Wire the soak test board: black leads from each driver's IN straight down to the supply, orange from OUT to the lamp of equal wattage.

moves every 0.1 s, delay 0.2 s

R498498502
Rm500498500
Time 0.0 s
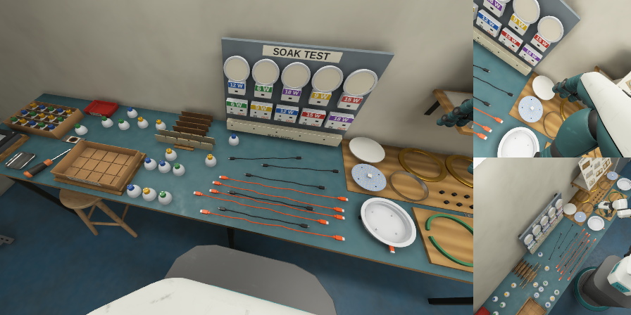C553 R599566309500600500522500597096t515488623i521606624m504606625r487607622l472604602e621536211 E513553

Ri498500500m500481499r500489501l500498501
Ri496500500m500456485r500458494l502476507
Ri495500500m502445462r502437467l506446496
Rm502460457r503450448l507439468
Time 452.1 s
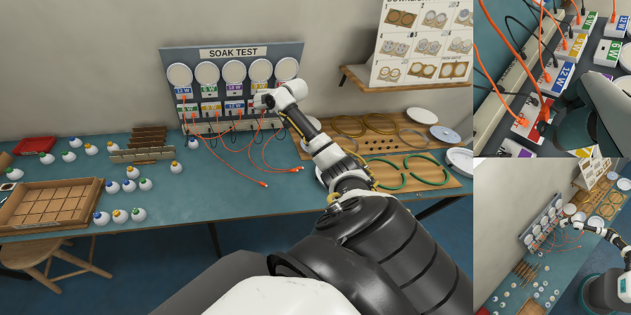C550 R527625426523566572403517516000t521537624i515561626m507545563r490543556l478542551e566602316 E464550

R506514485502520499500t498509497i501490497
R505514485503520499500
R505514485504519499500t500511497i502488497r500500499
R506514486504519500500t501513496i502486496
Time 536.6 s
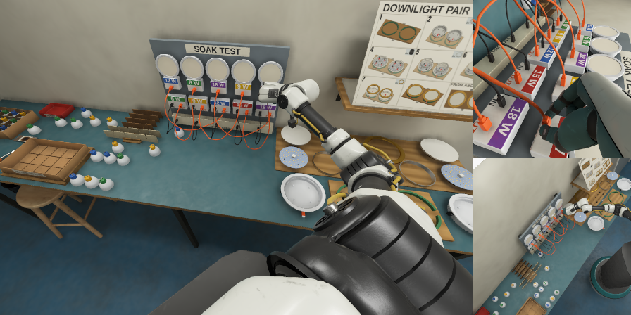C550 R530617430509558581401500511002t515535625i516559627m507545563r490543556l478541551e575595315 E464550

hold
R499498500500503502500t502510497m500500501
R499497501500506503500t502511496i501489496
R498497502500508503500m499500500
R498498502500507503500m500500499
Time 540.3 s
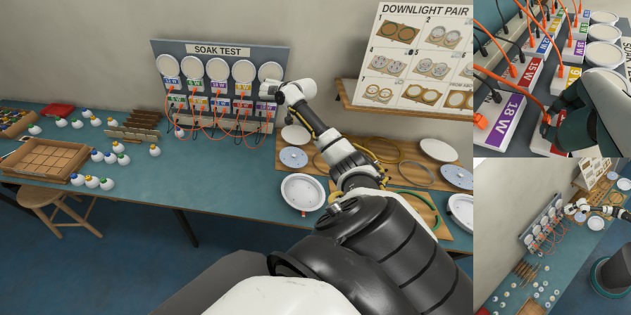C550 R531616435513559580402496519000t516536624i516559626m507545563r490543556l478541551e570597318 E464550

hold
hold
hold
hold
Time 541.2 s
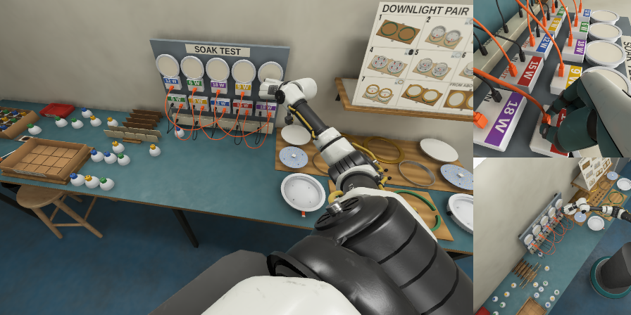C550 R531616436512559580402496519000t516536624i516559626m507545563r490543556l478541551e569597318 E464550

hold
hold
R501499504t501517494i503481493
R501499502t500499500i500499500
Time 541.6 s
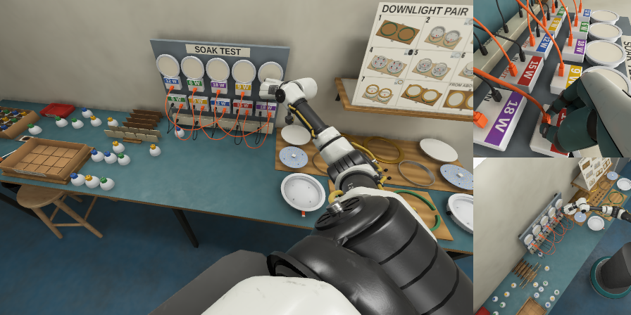C550 R531616436512559580402496518000t516537624i516559626m507545563r490543556l478541551e569597319 E464550

R500499501500500500500t500498500i499502500
R499499499t500496500i499504500
Rt499490500i499509499m500500502r500499502l500499502
R499497496t499481500i499518498m500497504r500498504l500499504
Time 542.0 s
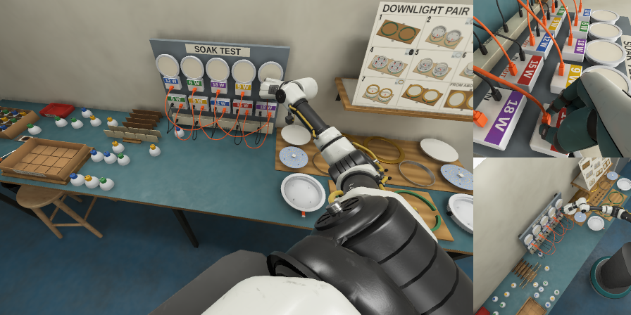C550 R531617436512559580402495518003t517535624i516562627m507545563r490543556l478541551e569597318 E464550

R498495493t499486500i499513498m499499509r500499503l500499503
R498493491t499492500i499506499m499500508r500499506l501499505
R498490490m500501506
R498489487m500500503r500499505l501499504
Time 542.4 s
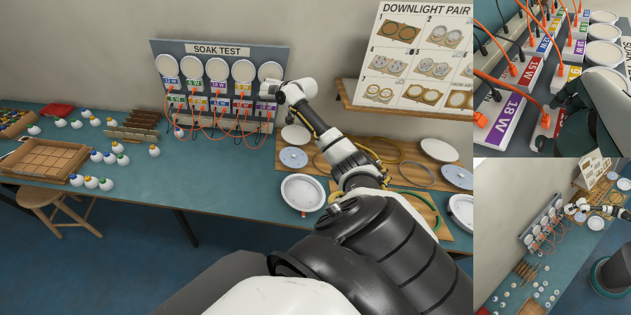C550 R531616434512559580402496518026t516519624i515577625m506543569r490541560l478540555e571597317 E464550

R497491485m500500502r500500502l500500502
R497494484501500499500r500500502l500500501
R498498481501499498500r500500501
R498505478501499498500
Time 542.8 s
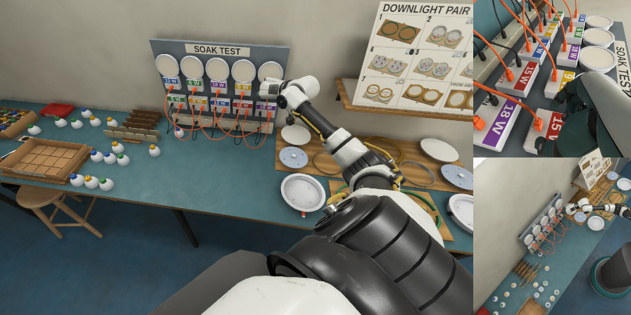C550 R530613429512559580402496518027t515517624i515576625m506543574r490540565l479539559e576594315 E464550

R500514478502499497500
R502522481502498497500
R504527488
R506529496
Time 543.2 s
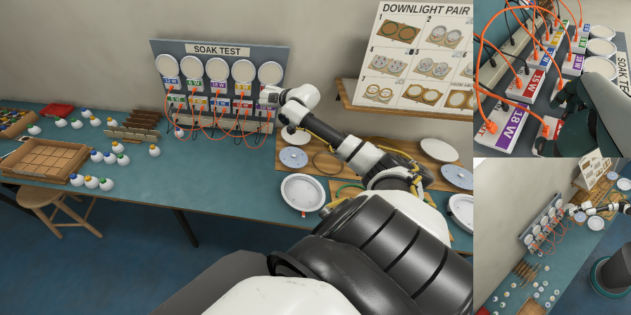C550 R530617421513557581401499517027t515517624i515577625m506543574r490540566l479539559e584591310 E464550

R506527502
R505523506501500499500
R504518508
R503514508500500500500
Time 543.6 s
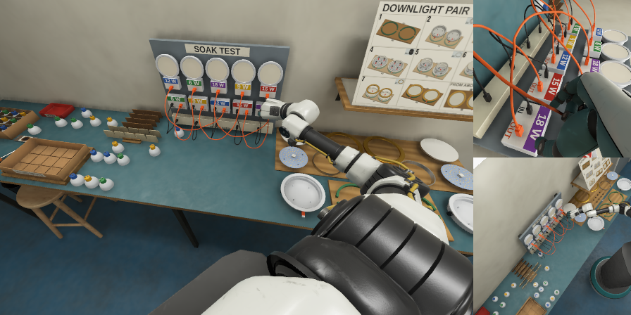C550 R532629420513556582401500516027t515517624i515577625m506543574r490540566l479539559e584595306 E464550

R503509507
R502505506
R501502503
hold
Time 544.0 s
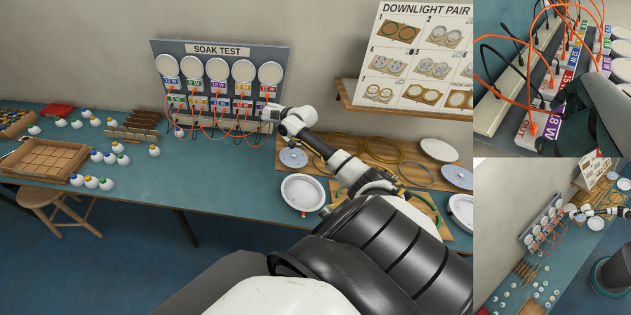C550 R534635424513556582401500516027t515517624i515577625m506543574r490540566l479539559e579600306 E464550

hold
hold
hold
R500500502t500510500i500489500
R500502506t501508499i501493499m500500499r500500499
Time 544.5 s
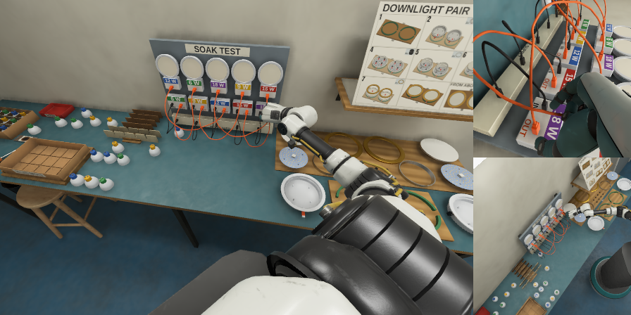C550 R535636425513556582401500516027t515517624i515577625m506543574r490540566l479539559e578601307 E464550

R500504509t500503500i500497500m500500501r499500500
R500506510t500502500i500497500m500500501r499500500
R500506510i499498501r500500501
R500505510t500503500i500497500
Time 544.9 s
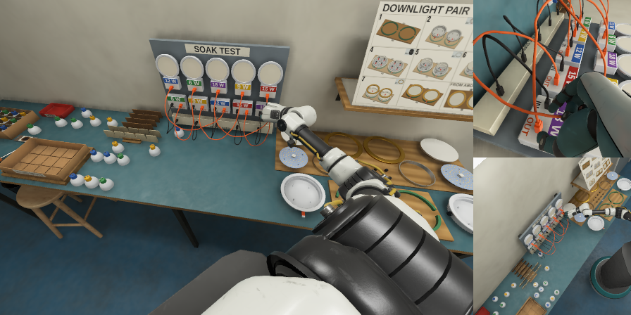C550 R535637428513556582401500516017t515524624i515570625m506543574r490540566l479539559e575602309 E464550

R500504508i500497500r501500500
R500503506t501515497i502485496m500500498r500500498l500500499
R500502504t500501500i500498500m500501500r500500499l501500500
R499500503t500509498i501491498m500500499r500500499l500500499
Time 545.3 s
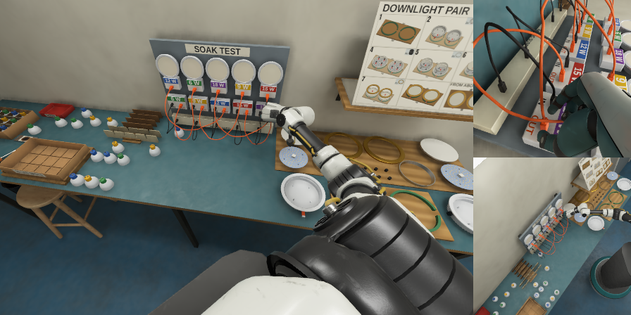C550 R535640432513556582401500516012t516527624i515566625m506543575r490540566l479539559e570604312 E464550

Rt499494502i499506502m500500501r500500501l500500501
Rl500500501
Ri499507501
Rt500498500i500502500
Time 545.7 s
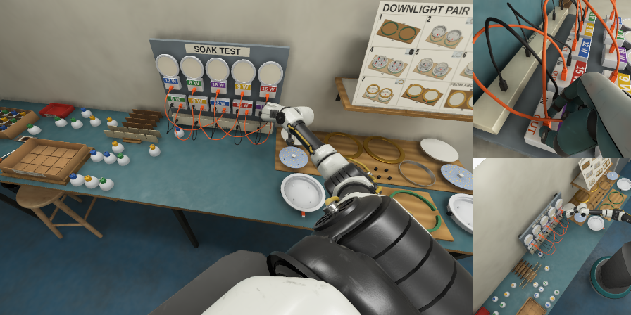C550 R535641433513556582401500516007t515531624i516562625m506543574r490540566l478539559e568604313 E464550

hold
Rl501500501
hold
R499499500
hold
R499498499
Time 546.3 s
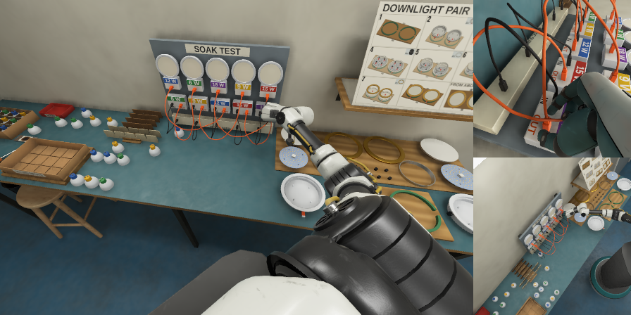C550 R535641433513556582401500516012t515528624i516566625m506543574r490540566l479539560e568604313 E464550

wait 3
Rt500505500i500496500l500500499
hold
Rt500505500i500496500
Rt500504500i500495500
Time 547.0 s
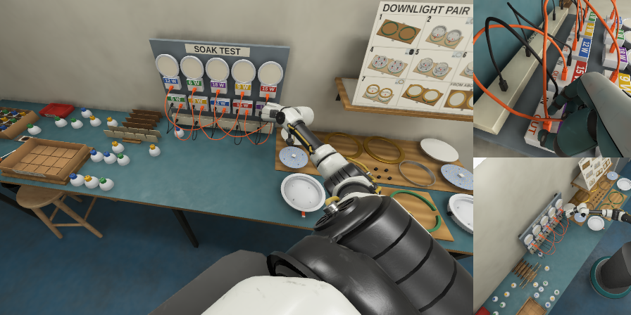C550 R535641433513556582401500516011t515528624i516565625m506543574r490540566l479539560e567604313 E464550

Rt500499500
Rt500499500i500495500
Rt500506498i501495498
Rt502520494i503483493m500500497r500500498l500500498
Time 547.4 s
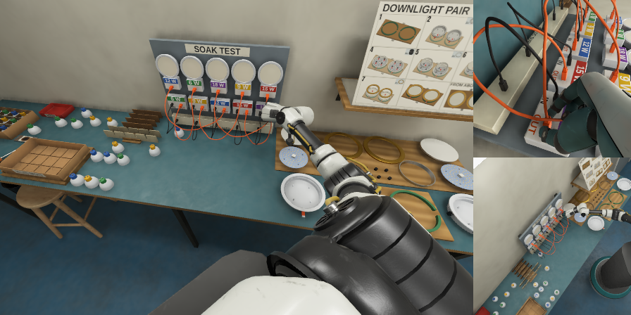C550 R535641433513556582401500516004t515532625i516560626m506543574r490540566l479539559e567604313 E464550

Rt503531487i505472486r500500497
Rt504534485i506469484m500500497r500500497l501500497
Rm500500497r500500497
Rm500500497r500500497l501501497
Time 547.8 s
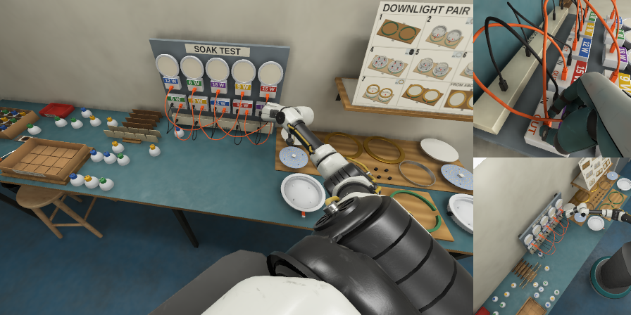C550 R535641433513556582401500516001t515534624i516557625m506544572r490540564l479539558e567604313 E464550

Rt504533484i506469483m500500497r500500497
Rt504534484m500500497r500500497l500500498
R500498499m500500497r500500497l500500498
R500498501
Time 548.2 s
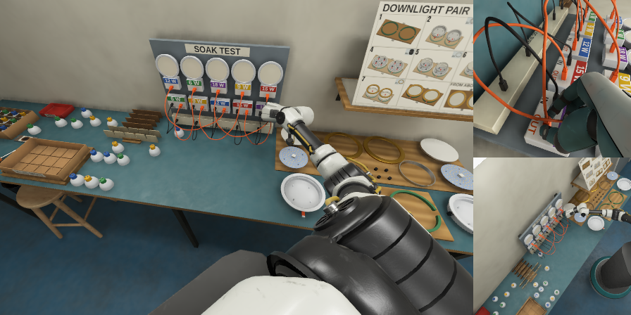C550 R535641433513556582401500516001t515535624i516557625m506544569r490540561l479540555e567604313 E464550

R501498503m500500497r500501498l500501498
R501498504
R502498505
R502498506m500501498r499501499l500501499
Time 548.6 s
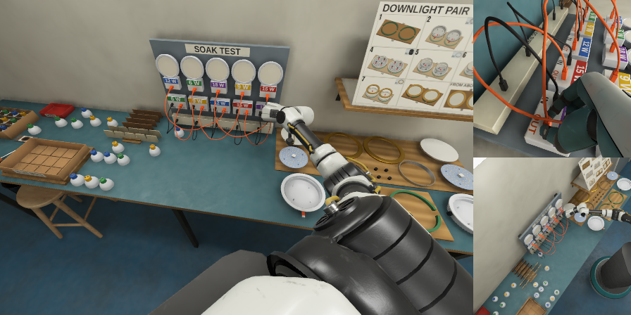C550 R536641434513556582401500516001t515535624i516557625m507544566r491540558l479540552e567604314 E464550

R502498507
R502498506
Rr500502499
hold
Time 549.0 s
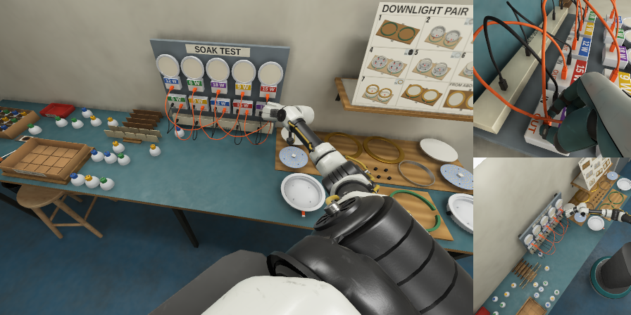C550 R536641435513556582401500516001t516535624i516557625m507545563r490541557l478541551e566604315 E464550

hold
R501498503
R499498500
R499498499
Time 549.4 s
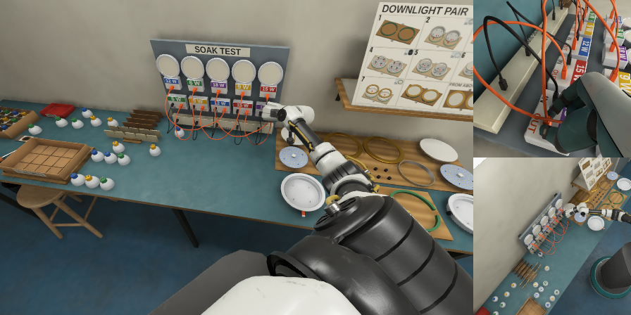C550 R536641435513556582401500515001t516535624i516557625m507545563r490543556l478541551e567603315 E464550

R498498497
hold
hold
hold
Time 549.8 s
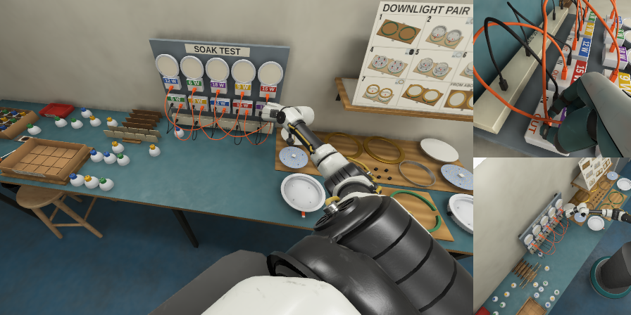C550 R536641433513556582401500516001t515535624i516557625m507545563r490543556l478541551e567604313 E464550

hold
hold
R498498497
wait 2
Ri506469484
Rt503522491i504480491m500500502r500499502l500499501
Rt501498499i500504499m500499505r500499504l501499503
R498498498t500481500i499521500m500497508r500497507l501498507
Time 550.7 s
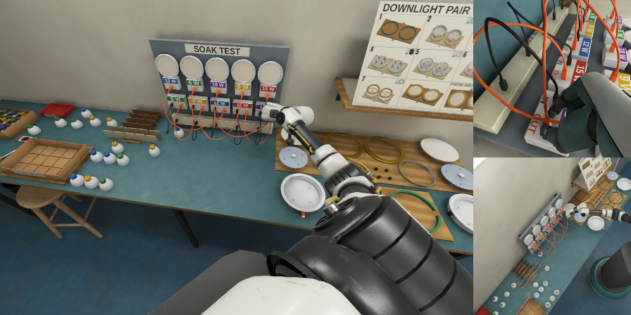C550 R535641433513556582401500516001t515535624i516557625m507545563r490543556l478541551e567604312 E464550

R498497497t500478500i499524500m500499508r500498508l500499505
Rt500481500i499520500r500499506l500499504
R499496495t500492500i500507500m500501504l500500504
R498494493t501499500i500506500r500501503
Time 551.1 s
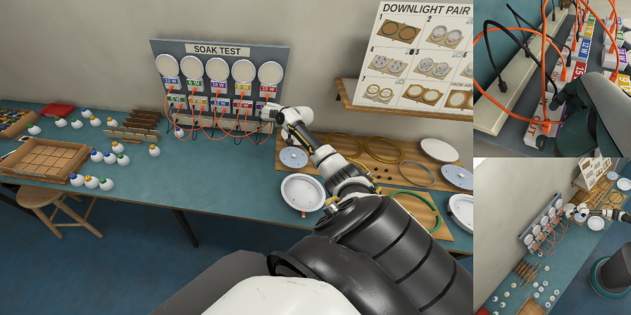C550 R535641433513556582401500516027t515517624i515575625m507543572r490540564l479539557e568604312 E464550

R497491490t500501500
R497489487i500504500
R497488485i500500501
R497486483500501500500r500500499
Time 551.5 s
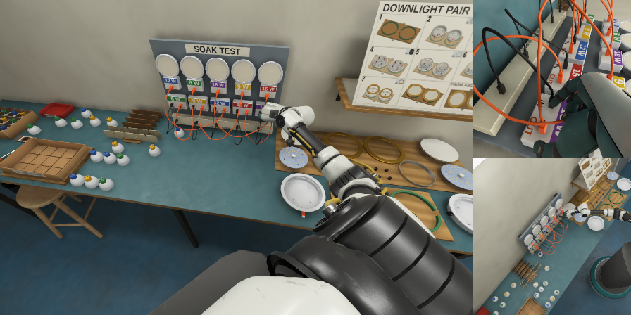C550 R535639430513556582401500516035t515513624i515582625m507543574r490541568l479539560e570604311 E464550

R495484479500505500500i500498500l500500499
R494482476500510499500
R493481472500513500500r500500499
R492479468500515500500
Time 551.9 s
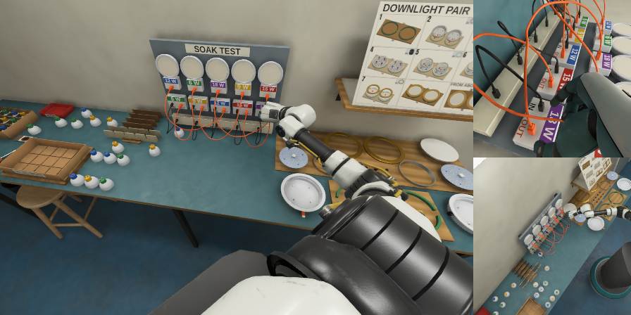C550 R533633422517556581402500521034t515513624i515581626m507543574r490541567l479539560e578602306 E464550

R493479466500515500500
R493479466501516500500
R493481466501516500500
R493482466500516500500
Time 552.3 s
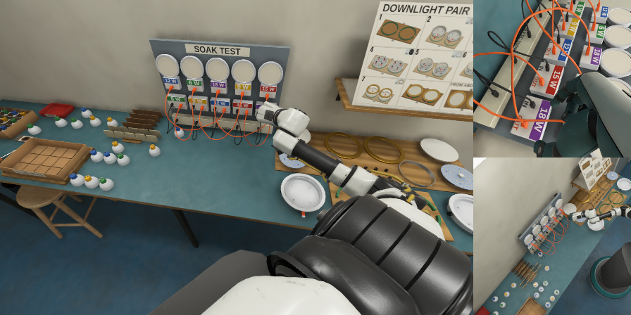C550 R531625409534556576409501541034t515513624i515581625m507543574r490541566l479539559e584601300 E464550

R493483467500515500500
R492484467500514500500
R492486470500511500500
R493488474499508500500
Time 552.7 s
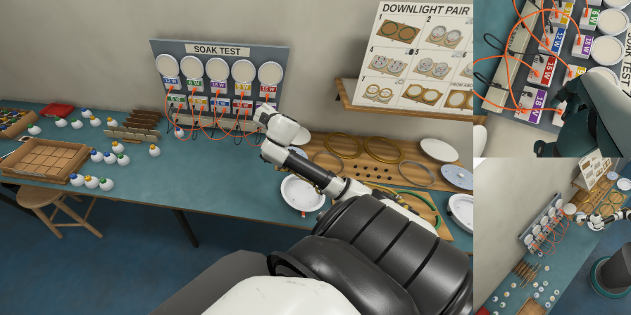C550 R529618394550555567420500560034t515513624i515581625m507543574r490541566l479539559e581607296 E464550

R494490480
R495492485
R496496492
R498498497
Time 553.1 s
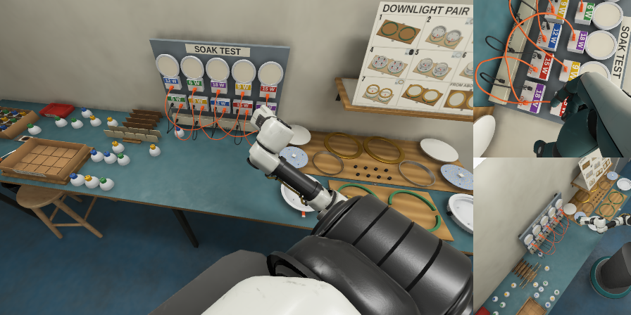C550 R528613384555556562426500567034t515513624i515581625m507543574r490541566l479539559e573616291 E464550

hold
hold
hold
hold
R498499500
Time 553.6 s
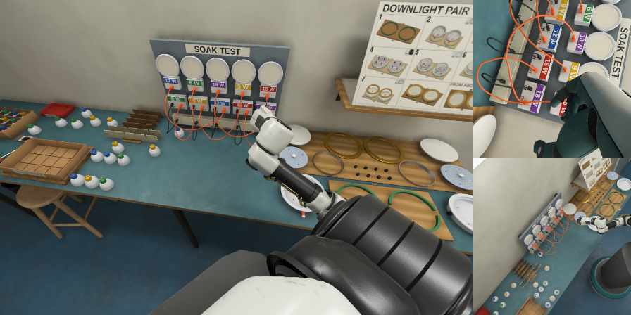C550 R527613383556556561426500567034t515513624i515581625m507543574r490541566l479539559e572617290 E464550

R498500501
hold
R498499500
hold
hold
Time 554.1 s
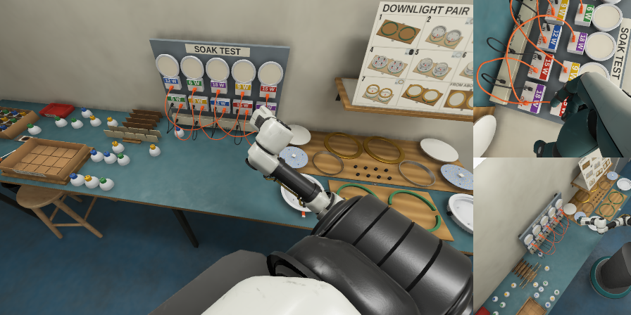C550 R527613383556556561426500567034t515513624i515581625m507543574r490541566l479539559e571617290 E464550

R497498510500497499500t500512500i500488500
R495497522499492498500
R495497533498488498500t500511500i500488500
R495497540498485498500t500503500i500495500
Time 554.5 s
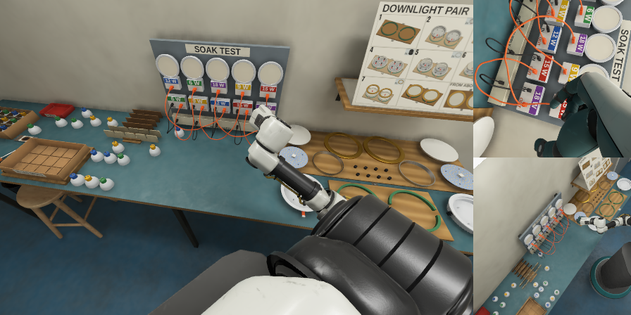C550 R527613386554556563424501565025t515519624i515574625m507543574r490541566l479539559e571617292 E464550

R497496545498483499500t500502500i500497500
R498495546498481499500t501500500i500499500
R501494544499481500500t501507498i501491498m500500499r500500499
R504495543500481502500t500503500i500499500m499500500r500499500
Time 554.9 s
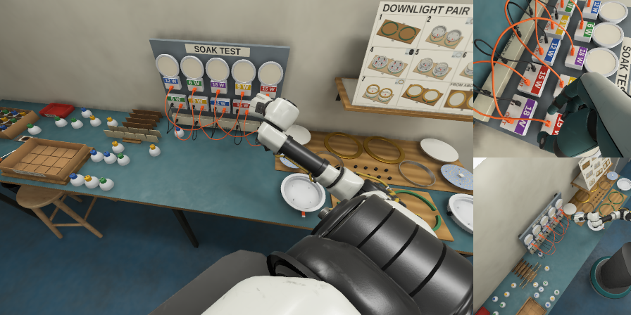C550 R525612404541557571412505547015t515525624i515567625m507543574r490541566l479539559e577606302 E464550

R507497538501483503500t500510498i501491498m500500499r500500499l500500499
R508498533502486503500t499497501i499503501m500500501r499500500l501500500
R508501525503490503500t500497501i499504501r499500500
R506503517503494502500r500500501l500500501
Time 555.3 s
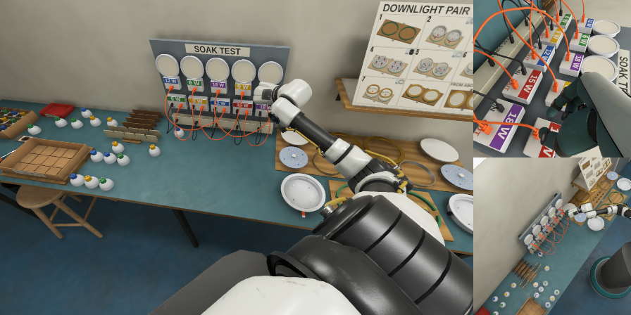C550 R526612421521558579403503523004t515532623i516560624m506543574r490540566l478539559e579596310 E464550

R503503508
Rm500500499
hold
hold
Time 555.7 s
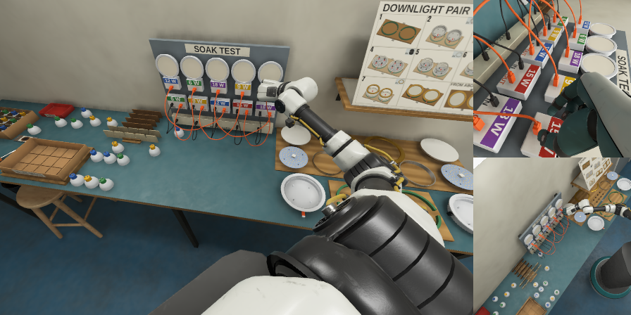C550 R528613428513556582401500515012t515528624i515565626m507544575r490540566l478539560e577595313 E464550

R499498499
hold
R500501503
R501503506
R501505508
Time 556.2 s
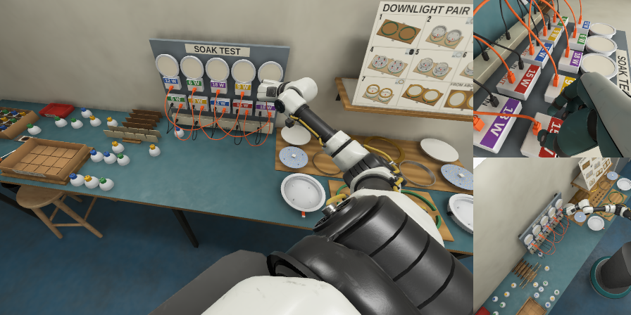C550 R528613428513556582401500516012t515527625i515565626m507544574r490540566l478539560e577595313 E464550

R501506509
R501505508
R500503506500500501500
R500501503
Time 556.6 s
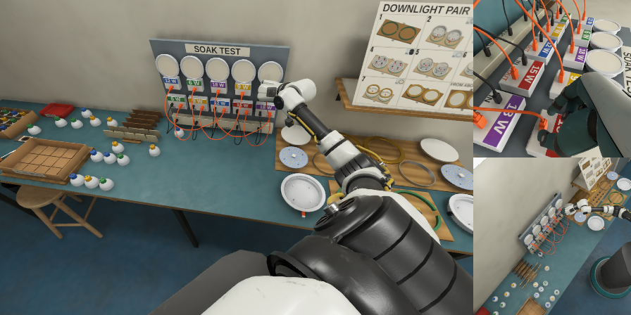C550 R529616432513556582401500516012t515527625i515565626m507544574r490540566l478539560e572597315 E464550

R500499501
hold
hold
hold
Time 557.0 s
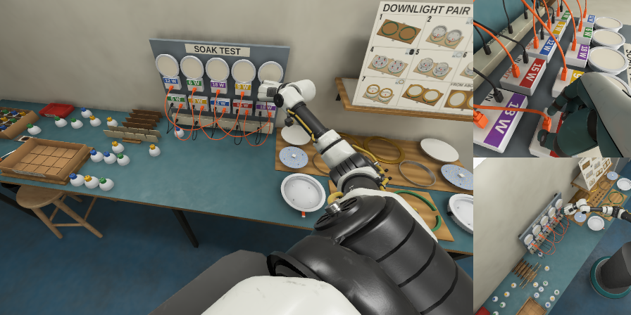C550 R530617434513556582401499516012t515527625i515565626m507544574r490540566l478539560e570598316 E464550

hold
R500498498
hold
R500498498
R500498498
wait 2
